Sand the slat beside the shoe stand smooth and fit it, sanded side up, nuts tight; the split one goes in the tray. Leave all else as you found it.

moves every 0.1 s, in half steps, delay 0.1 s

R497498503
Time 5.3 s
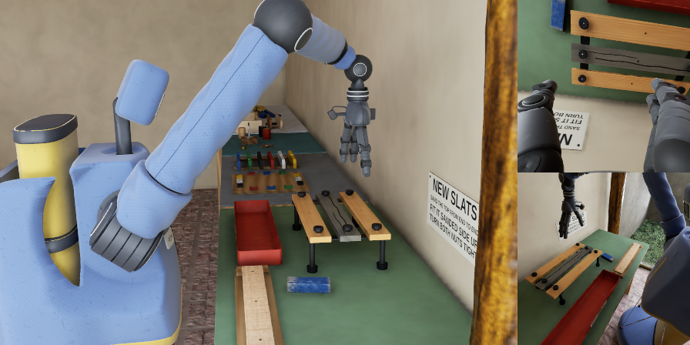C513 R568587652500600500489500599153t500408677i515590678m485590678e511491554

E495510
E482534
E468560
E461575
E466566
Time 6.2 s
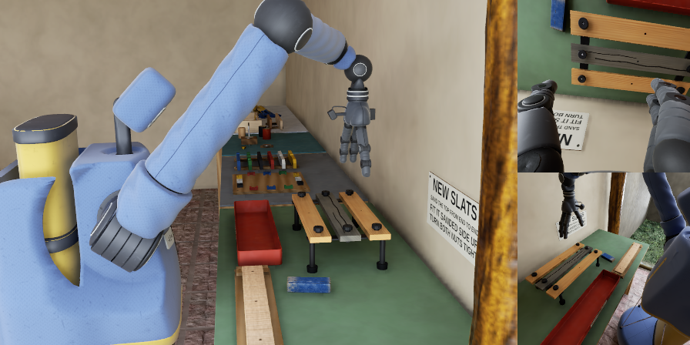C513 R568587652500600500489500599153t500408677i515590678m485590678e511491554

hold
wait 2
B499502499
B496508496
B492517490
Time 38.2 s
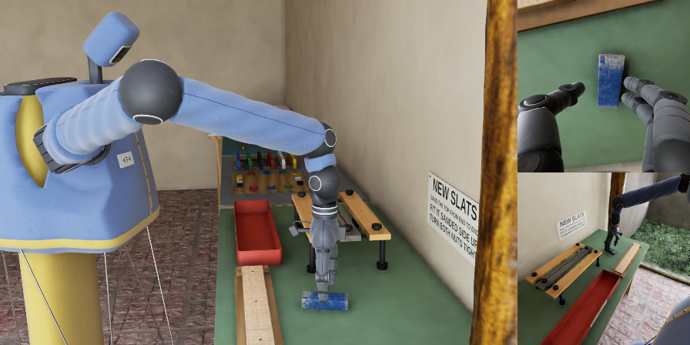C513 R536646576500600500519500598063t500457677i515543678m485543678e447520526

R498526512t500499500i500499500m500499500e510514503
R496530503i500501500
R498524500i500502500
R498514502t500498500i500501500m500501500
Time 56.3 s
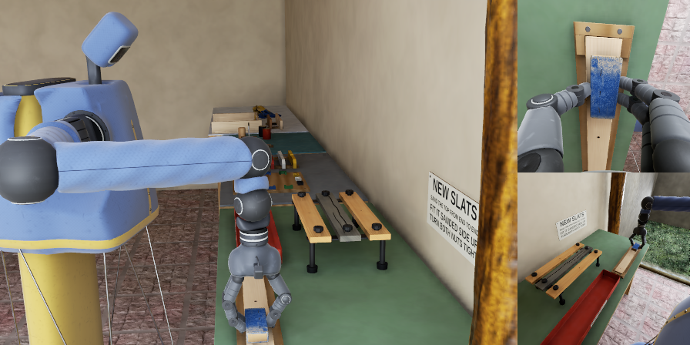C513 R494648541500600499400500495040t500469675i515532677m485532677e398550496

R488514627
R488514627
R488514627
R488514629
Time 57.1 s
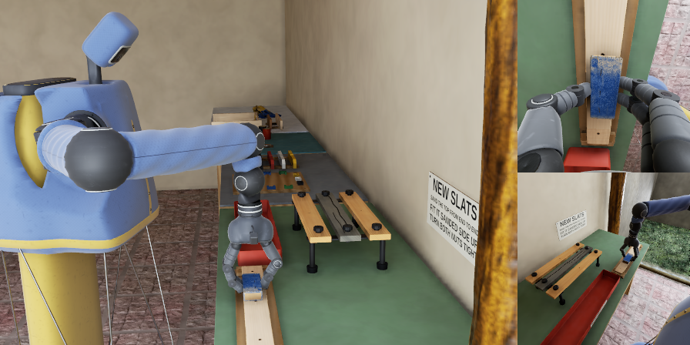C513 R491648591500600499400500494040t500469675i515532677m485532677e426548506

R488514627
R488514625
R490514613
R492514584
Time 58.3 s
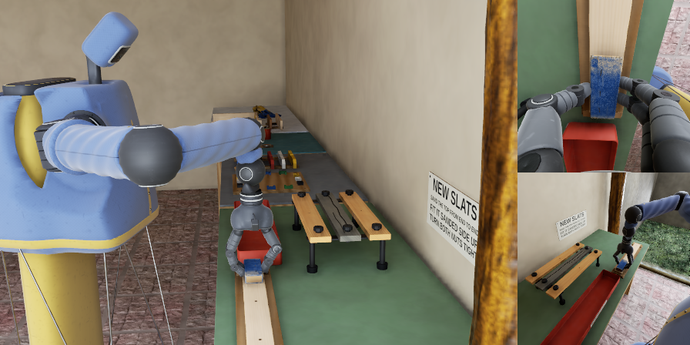C513 R492648615500600500400500495040t500470675i515532677m485532677e448549518

R492514525
R489514463
R487512423
R489512421
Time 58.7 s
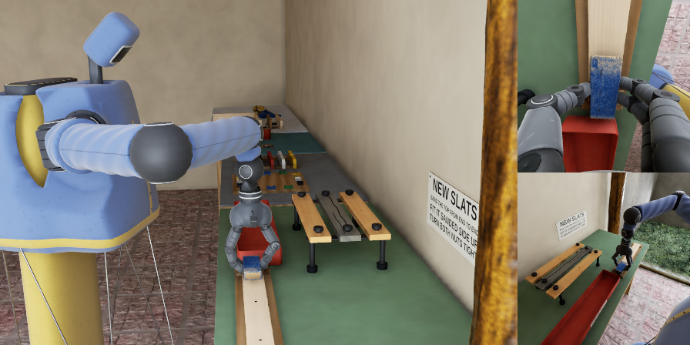C513 R491648617500600500400500494040t500469675i515532677m485532677e451549521

R493514477
R493514539
R493514580
R492514584
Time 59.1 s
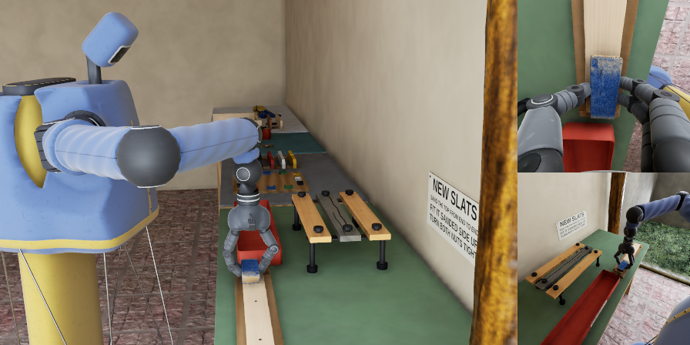C513 R490648615500600500400500495040t500469675i515532677m485532677e447549517

R492514558
hold
hold
hold
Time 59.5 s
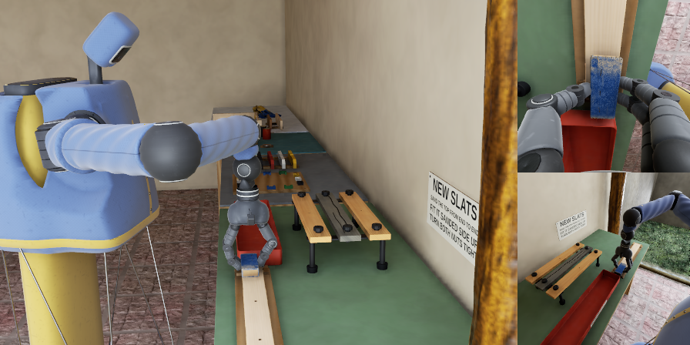C513 R490648623500600500400500494040t500469675i515532677m485532677e455549524

R498492502e492478497
R497484505e490452501
R497470505e484432498
R496458503502502500500e478430499
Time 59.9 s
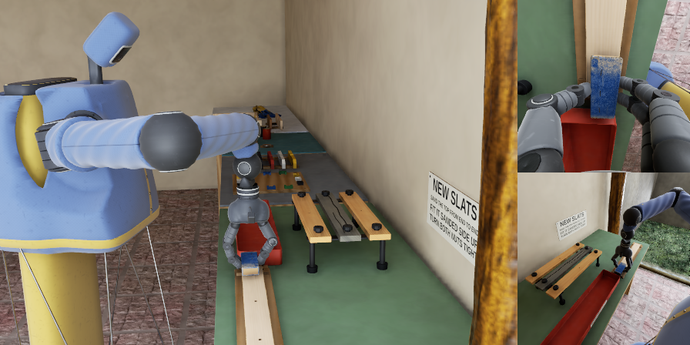C513 R490646624500600500400500494040t500470675i515532677m485532677e455544525

R504454497502506500500e476430499
R511462494500514500500e480436503
R519474491500524500500e483442506
R523484489500534500500e482450505
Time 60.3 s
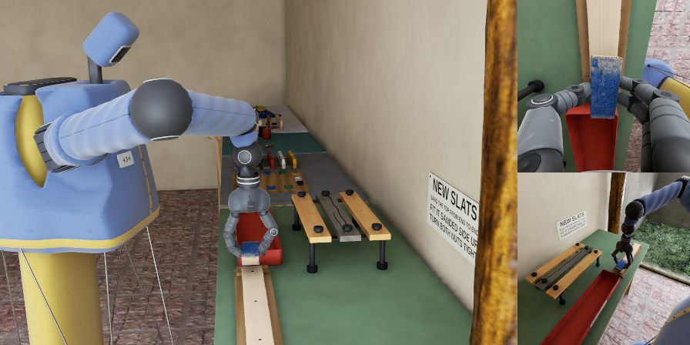C513 R491638623500600500400500502040t500470675i515532677m485532677e452529526

R527488488500538500500e485454506
R527488488500538500500e487458508
R528490486500538500500e489460510
R528490486500536500500e490474503
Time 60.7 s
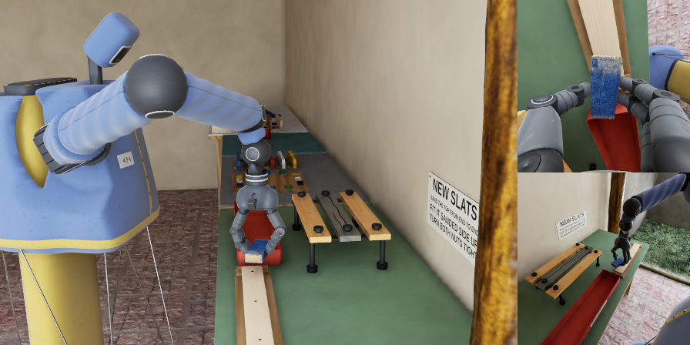C513 R497636620500600501404500528040t500470675i515532677m485532677e450518528

R526490486500536500500
R526490486500538500500
R526490486500538500500
R529490488498538498500
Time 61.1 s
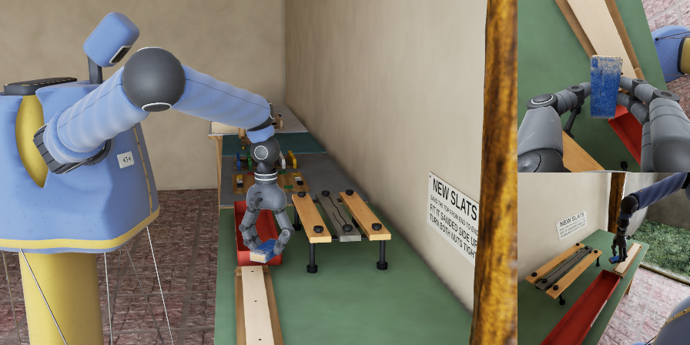C513 R503635616500600501415499553040t500470675i515532677m485532677e448515529

R529492488498536498500
R529494488500536500500e500502500
R526494486500538500500e499488504
R526494486500538500500e497474510
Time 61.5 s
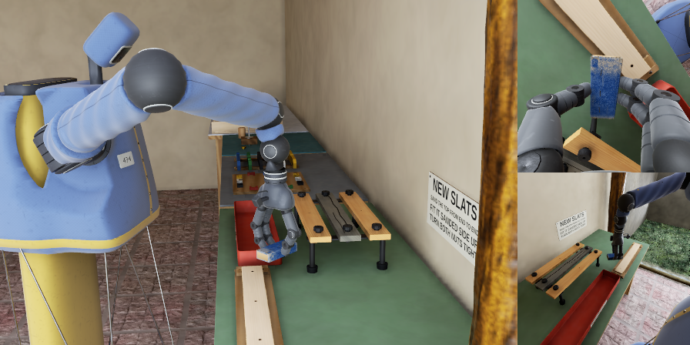C513 R509634613500600501432500573040t500470675i515532677m485532677e449516529

R527494488500538498500e499484508
R529496488500538498500e503500504
R528496486500536500500
R528496486500536500500
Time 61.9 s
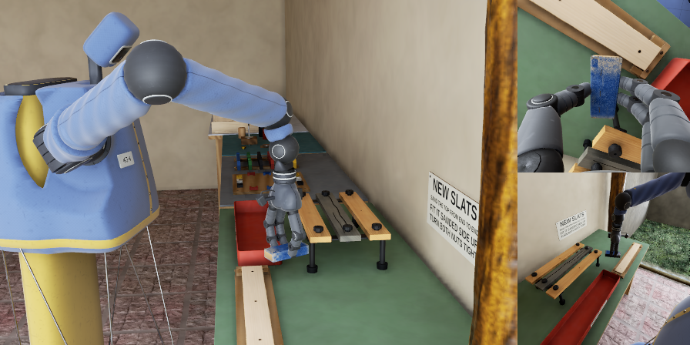C513 R515633610501600500455500589040t500470675i515532677m485532677e449512531

R526498486500538500500
R527498488498538498500
R525498488498538500500
R525498488500538500500e506508501
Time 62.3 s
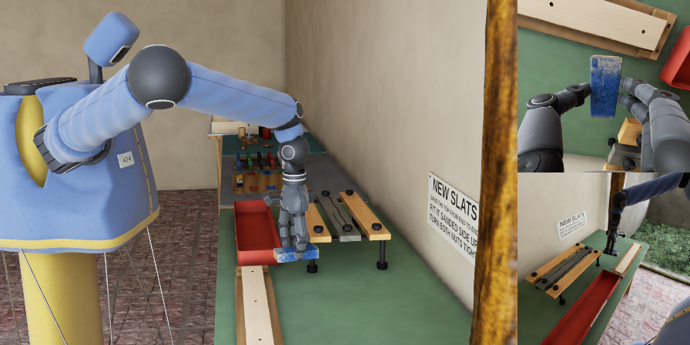C513 R521634607500600500480500598040t500470675i515532677m485532677e450514531

R523502489500536500500
R519506491500534498500
R517516494500526498500
R515524494500516498500
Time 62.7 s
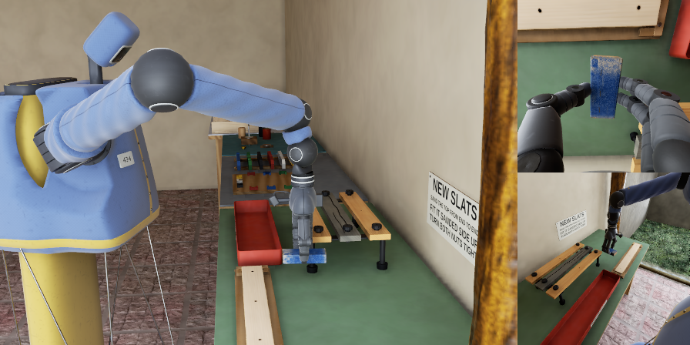C513 R526635604500600500506500600040t500470675i515532677m485532677e452516531

R512534496500508500500
R504540499
R500544502e512526500
R498542502
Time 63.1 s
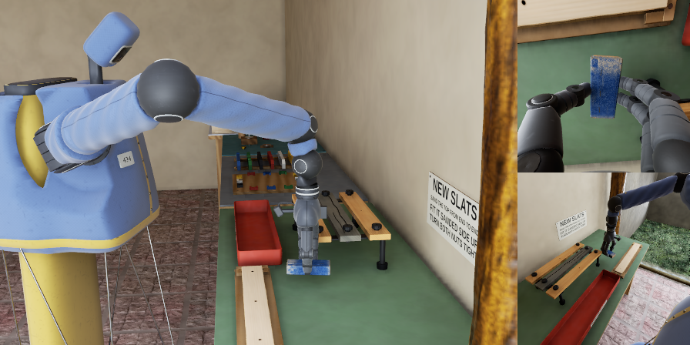C513 R528643603500600500511500599040t500470675i515532677m485532677e454521531

R498538502
R498536502
R498530502
R496524503
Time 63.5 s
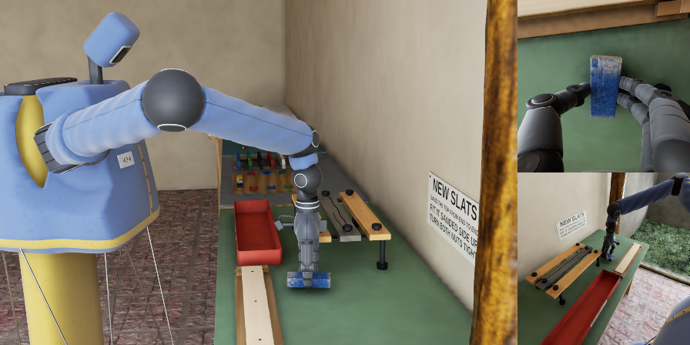C513 R528652603500600500511500599040t500470675i515532677m485532677e457525531

R498512502
Rt500531488i500475492m500475493
Rt500511497i500491498m500491498
Rt500499500i500501500m500501500
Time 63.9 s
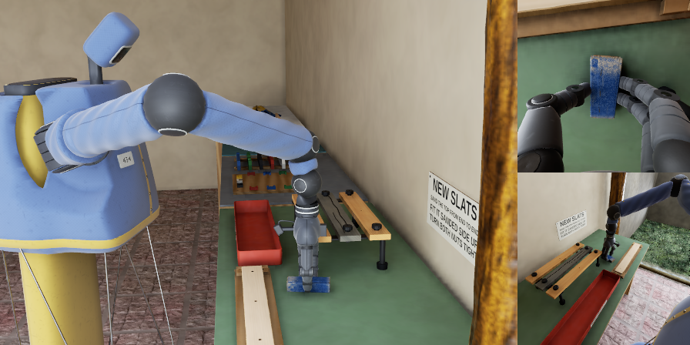C513 R528654603501600500511500599041t500469676i515532677m485532677e457527531

Rt500498500i500502500m500502500
Rt500497500i500503500m500503500
Rt500497500i500504500m500504500
Rt500491500i500507500m500508500
Ri500505500m500505500
